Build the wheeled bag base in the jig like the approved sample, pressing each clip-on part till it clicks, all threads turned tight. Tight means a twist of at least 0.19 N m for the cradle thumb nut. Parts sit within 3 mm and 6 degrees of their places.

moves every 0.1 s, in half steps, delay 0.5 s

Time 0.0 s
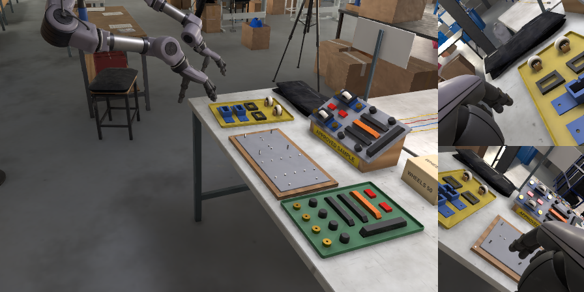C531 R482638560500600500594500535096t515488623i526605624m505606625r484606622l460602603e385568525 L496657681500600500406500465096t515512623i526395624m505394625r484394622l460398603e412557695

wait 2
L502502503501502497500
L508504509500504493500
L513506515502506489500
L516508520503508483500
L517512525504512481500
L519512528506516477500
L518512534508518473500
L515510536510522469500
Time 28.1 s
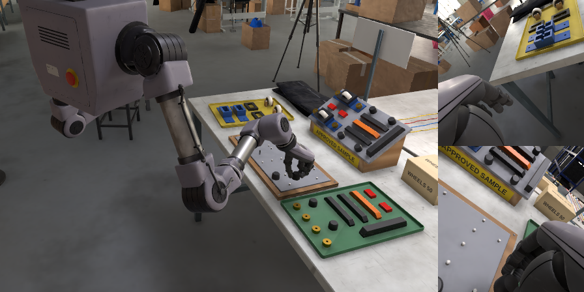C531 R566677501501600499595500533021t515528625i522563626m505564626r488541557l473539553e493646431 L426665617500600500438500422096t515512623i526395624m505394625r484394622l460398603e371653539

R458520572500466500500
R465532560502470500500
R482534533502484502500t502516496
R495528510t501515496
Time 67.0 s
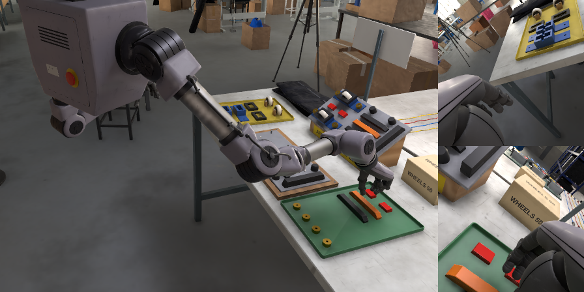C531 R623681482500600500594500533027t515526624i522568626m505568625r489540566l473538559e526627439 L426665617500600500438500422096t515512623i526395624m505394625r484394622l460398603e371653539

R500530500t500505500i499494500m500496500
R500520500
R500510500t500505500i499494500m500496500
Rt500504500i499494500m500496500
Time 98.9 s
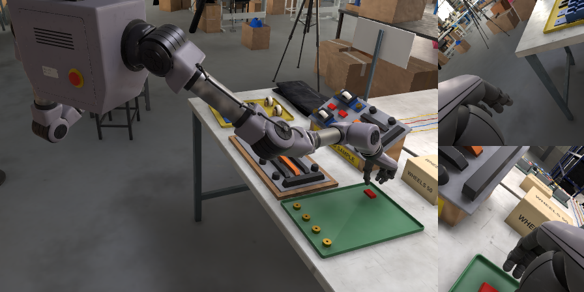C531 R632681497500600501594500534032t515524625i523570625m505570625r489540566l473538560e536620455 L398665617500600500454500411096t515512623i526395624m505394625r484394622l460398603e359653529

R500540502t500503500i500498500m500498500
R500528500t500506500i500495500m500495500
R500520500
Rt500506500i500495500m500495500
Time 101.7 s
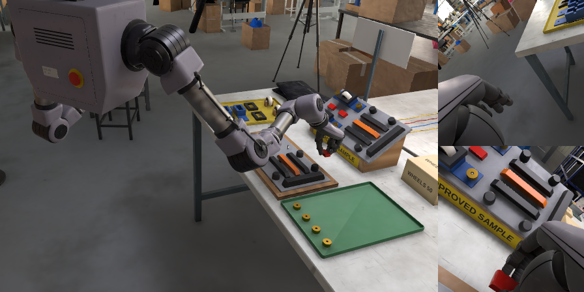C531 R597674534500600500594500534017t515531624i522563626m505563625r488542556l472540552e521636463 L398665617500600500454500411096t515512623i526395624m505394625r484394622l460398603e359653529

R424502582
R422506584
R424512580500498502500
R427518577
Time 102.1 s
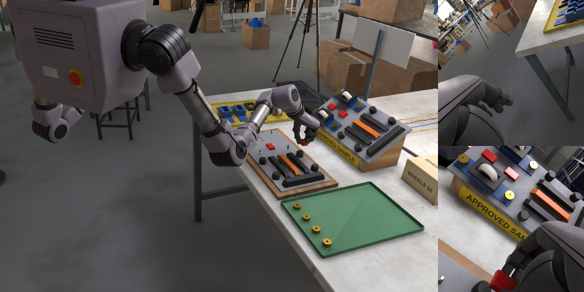C531 R581673551500600500594499534017t515531624i522563626m505563625r488543556l472540551e508644480 L398665617500600500454500411096t515512623i526395624m505394625r484394622l460398603e359653529

R438530566
R452542552
R472540528
R491530509
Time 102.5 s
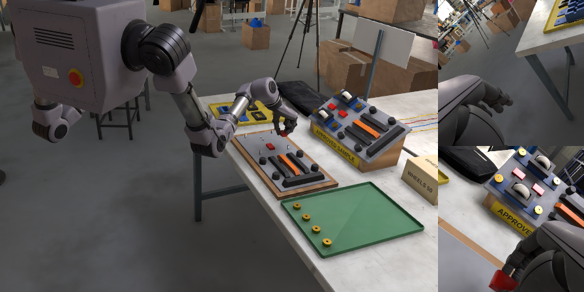C531 R564674569500600500594500534017t515531624i522563626m505563625r488543556l472540551e493645497 L398665617500600500454500411096t515512623i526395624m505394625r484394622l460398603e359653529

R500516498
hold
hold
hold
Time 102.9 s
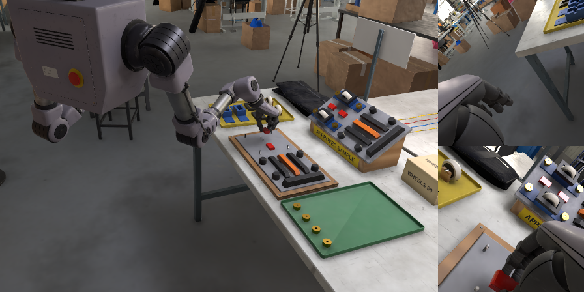C531 R550680583500600500594500535017t515531624i522563626m505563625r488543556l472540551e482643508 L398665617500600500454500411096t515512623i526395624m505394625r484394622l460398603e359653529

R500510502501498492500
R500520502504496486500
R498522500
R500518500501498496500
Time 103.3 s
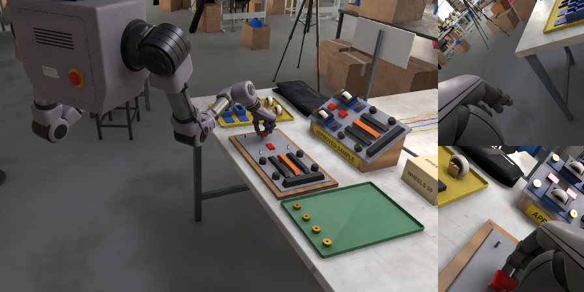C531 R549684584500600500594500535017t515531624i522563626m505563625r488543556l472540551e480643508 L398665617500600500454500411096t515512623i526395624m505394625r484394622l460398603e359653529

R502510502
R500504500
hold
hold
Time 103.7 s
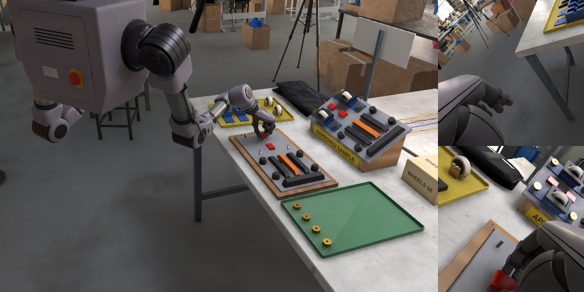C531 R549687584505600501593495537017t515531624i522563626m505563625r488543556l472540551e479644507 L398665617500600500454500411096t515512623i526395624m505394625r484394622l460398603e359653529

Rt502515495i499492497m500493497
Rt501505499i500497499m500498499
Rt500499500i500501500m500501500
hold
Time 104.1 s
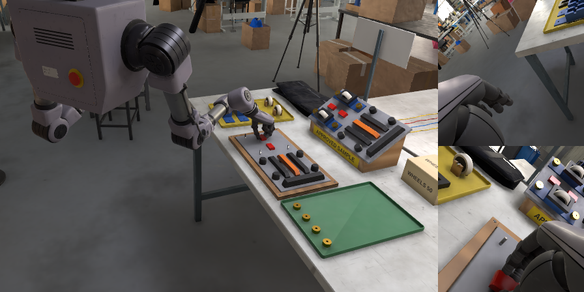C531 R549688584506600501593494537017t515531624i522563626m505563625r488543556l472540551e479645506 L398665617500600500454500411096t515512623i526395624m505394625r484394622l460398603e359653529

Ri500501500m500501500
Rt500500499i500501500m500501500
Rt500498500i500503500m500503500
Rt500495500i500504500m500504500r500499503l500499502
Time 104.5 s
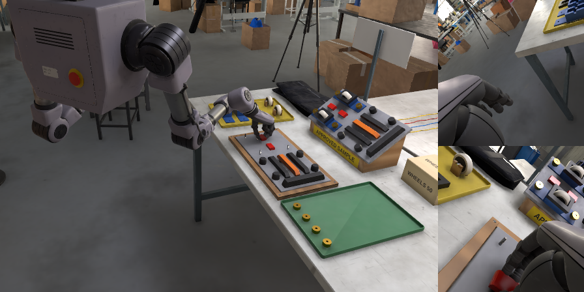C531 R549688584506600501593494537018t515530625i522563625m505563625r488543556l472540551e479645506 L398665617500600500454500411096t515512623i526395624m505394625r484394622l460398603e359653529

Rr500498506l501498505
Rt500498500r500497507l501498506
Rr500498506l500499505
Rr500500505l500499504
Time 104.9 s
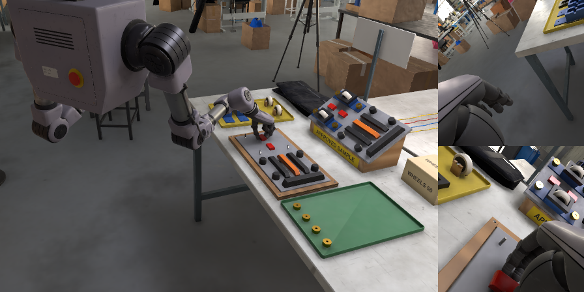C531 R549688584506600501593494537021t515529624i522565626m505565625r488543556l472540551e479645506 L398665617500600500454500411096t515512623i526395624m505394625r484394622l460398603e359653529

hold
hold
R500498500500500502500r500500501
R502488500499502508500
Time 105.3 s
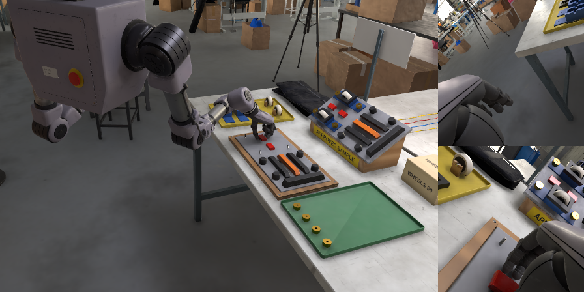C531 R549688584506600501593494537029t514525624i522569626m505569625r489540562l473538556e479645506 L398665617500600500454500411096t515512623i526395624m505394625r484394622l460398603e359653529

R504478501498506512500
R504482501497504510500
hold
hold
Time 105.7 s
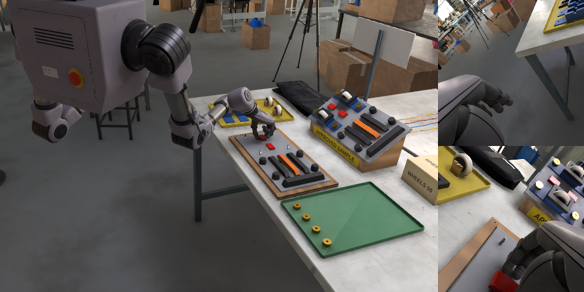C531 R549688584506600501593494537029t515525624i522569626m505569625r489540566l473537559e479645506 L398665617500600500454500411096t515512623i526395624m505394625r484394622l460398603e359653529

Rt500502500i500497500m500498500
Rt500505500i499494500m500495500
R500500500
Rt500505500i499494500m500495500
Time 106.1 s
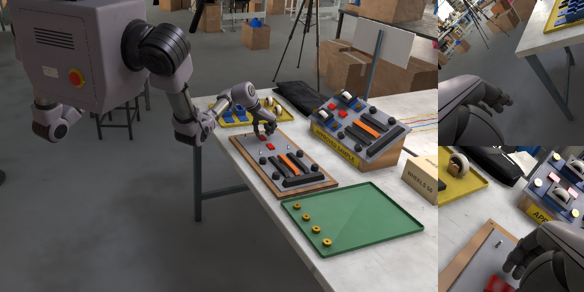C531 R550685584499600500594501535029t515525624i522569626m505569625r489540566l473537559e481643508 L398665617500600500454500411096t515512623i526395624m505394625r484394622l460398603e359653529

Rt500504500i499494500m500495500
Rt500504500i499494500m500495500
Rt500505500i499493500m500495500
Rt500505500i499493500m500495500
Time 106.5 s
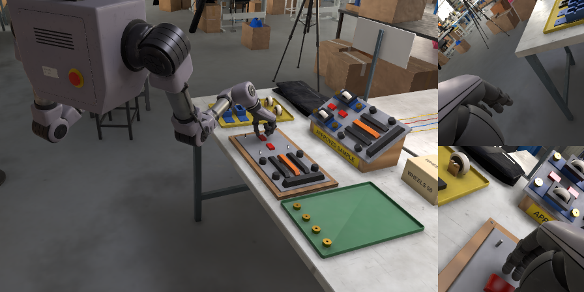C531 R550685584499600499594501535022t515528624i522565626m505566625r489540566l473537559e481643508 L398665617500600500454500411096t515512623i526395624m505394625r484394622l460398603e359653529

Rt500505500i499493499m500495500
Rt500505500m500495500
R500502500t500505500m500495500
R497512495t500505500m500496500
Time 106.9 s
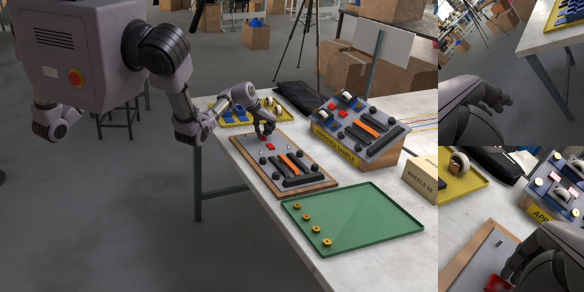C531 R550685584499600499594501535011t515533624i521558626m505560625r489540566l473537559e481643508 L398665617500600500454500411096t515512623i526395624m505394625r484394622l460398603e359653529

R493526491t501505498i500497499m500497498r500500499
R488540486t501510496i499494498m500496498r500500497l500501498
R483556479t501508497m500497499l500500498
R481558477498500502500t502509497i500496499m500498499r500500497l500500498
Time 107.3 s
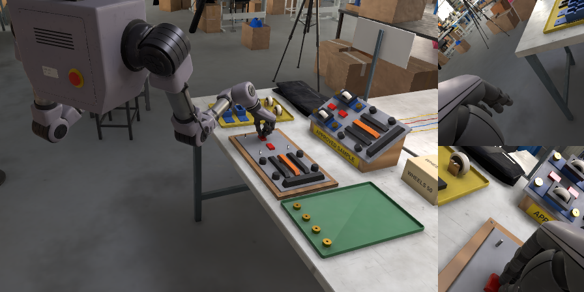C531 R550685584499600499594501535000t515539625i521551625m505554626r489540566l473537559e481643508 L398665617500600500454500411096t515512623i526395624m505394625r484394622l460398603e359653529

R483558479i500495499l500500498
R483558479
hold
hold
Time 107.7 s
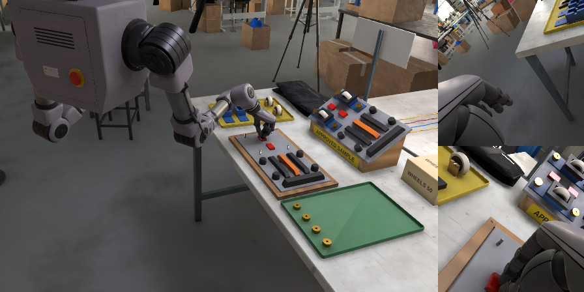C531 R549686584501600501594499535000t514539624i521550625m505549624r489540564l473538558e480644507 L399665617500600500454500411096t515512623i526395624m505394625r484394622l460398603e359653529

Lr500502500
R485558480 Lr502520501l502508504
Lr504552487l508536505
Lr505563457l512560485
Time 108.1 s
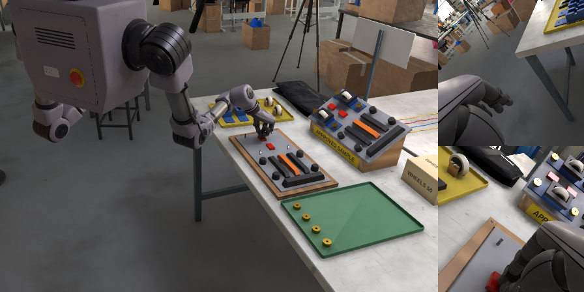C531 R549687584501600502594498535000t514540624i521550625m505549624r489540562l473538556e479645506 L399665618500600500454500411096t515512623i526395624m505394625r484394622l460398603e359653529

Lr503544447l511555458
Lr501516458l505529454
Ll501506472
Lr500500494l500499490
R486554482m500499500r500501499 Ll500500496
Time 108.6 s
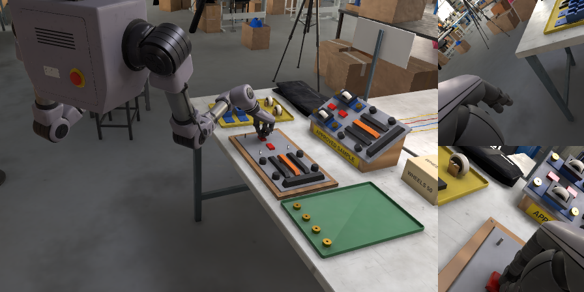C531 R549687584501600502594498535000t514540624i521550625m505549624r489540562l473538556e479645506 L399665618500600500454500411096t515512623i526395624m505394625r487430618l465420610e359653529

R493530491t501502499i500502500m500504501r500501500l500500501 Ll500499497
R500506498t501493501i501511501m500513502r500500502l500500502
R500500500t501486501i501516500m500518501r500499504l500500503
R500500500t501486500i502518500r500499504
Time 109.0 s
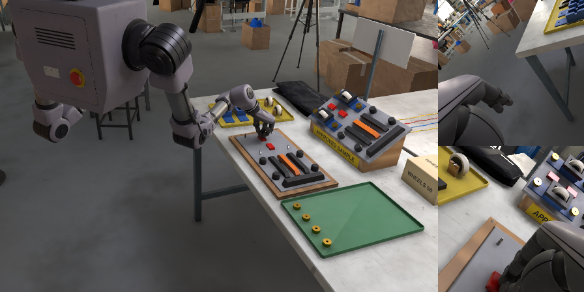C531 R549687584501600502594498535000t514540624i521550625m505549624r489540562l473538556e479645506 L399665618500600500454500411096t515512623i526395624m505394625r489460568l473463563e359653529

R502488500i502520500m500509500l500500502
R500472498i501512499
R491458481i500503500
R479450461500496500500i500497500
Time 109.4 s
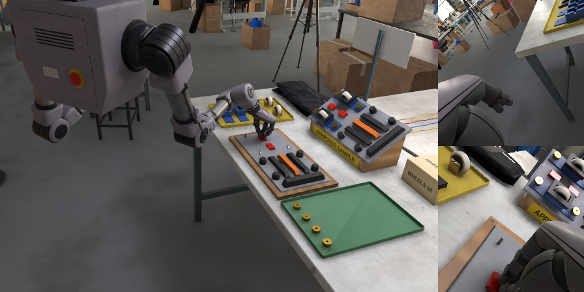C531 R549686584500600500594500535002t515537624i521552626m505557625r489541563l473538557e480644507 L398665617500600500454500411096t515512623i526395624m505394625r489460566l473462560e359653529

R470452441
R465458431500496500500
R462464424500494500500
R462468422498494500500
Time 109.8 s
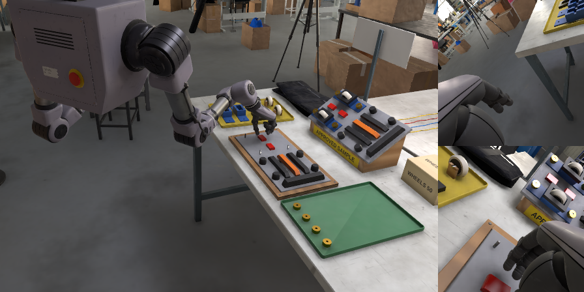C531 R549682583500600500594500535030t515525624i523572625m505568625r489540566l473538560e480644508 L398665617500600500454500411096t515512623i526395624m505394625r489460566l473462560e359653530

R461470420498494502500
R460474422
R468482437500496500500
R476486452
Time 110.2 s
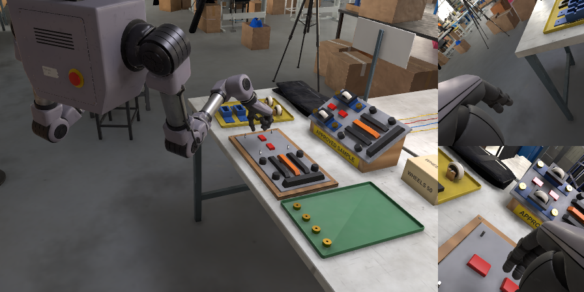C531 R542672570500600501592499538029t515525624i522569625m505569625r489540566l473538560e474648500 L398665617500600500454500411096t515512623i526395624m505394625r489460566l473462560e359653529

R487494474
hold
hold
hold
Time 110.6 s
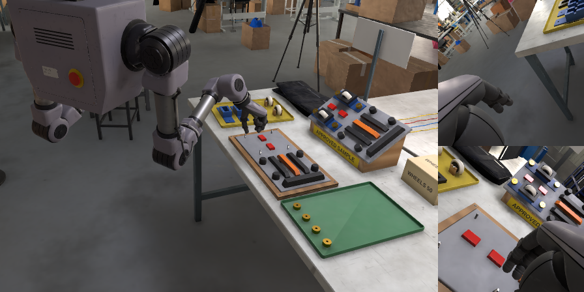C531 R534666553500600500591500541029t515525624i522569625m505569625r489540566l473538560e466652488 L398665617500600500454500411096t515512623i526395624m505394625r489460566l473462560e359653529

R500500500
L500500500
R500490500e502490500 L500492500e500490500
R500476500e502476500 L500476500e500476500
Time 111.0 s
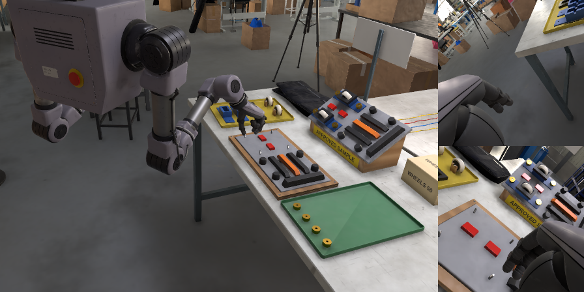C531 R532664548500600500591499542029t515525624i522569625m505569625r489540566l473538560e462653483 L398665617500600500454500411096t515512623i526395624m505394625r489460566l473462560e359653529

R500460502e502462502 L500460500e500462502
R500450500e503458505 L500450500e501458504
R500450500e503458505 L500450500e501458506
R500460500e502460500 L500458500e500460502
R500462500e502460500 L500462500e500460500
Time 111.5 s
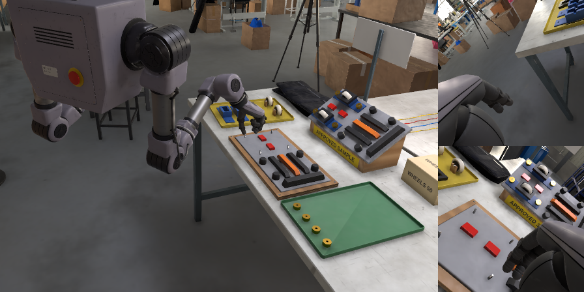C531 R532663548500600500591500542029t515525624i522569625m505569625r489540566l473538560e462652484 L398663617500600500454500411096t515512623i526395624m505394625r489460566l473462560e359652529

R500462500e502460500 L500462500e500460498
R500464500e500460498 L500466500e499460496
R500478500e499466492 L500478500e499464492
hold
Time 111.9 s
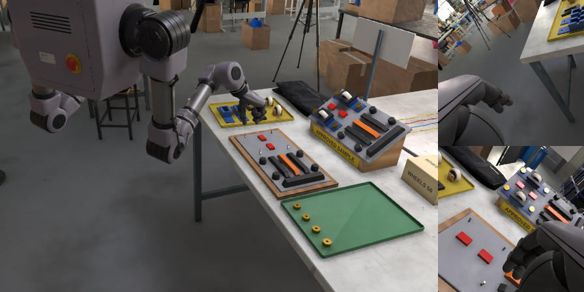C531 R532652549500600500591500542029t515525624i522569625m505569625r489540566l473538560e463643485 L398653617500600500454500411096t515512623i526395624m505394625r489460566l473462560e359644530

hold
hold
hold
hold
